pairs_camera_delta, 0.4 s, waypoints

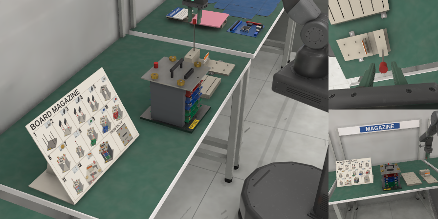R 143 -420 2241, 0 83 55, -85 -29 44, 35. Base. Camera 1906, 0 -83 -55

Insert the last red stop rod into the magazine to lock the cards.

position x=-1 y=+2 z=+1 rotation rx=+0.0 ry=-0.1 rz=+0.1 grip=-35 | base forward=+0 left=+0 turn_left=+0.0
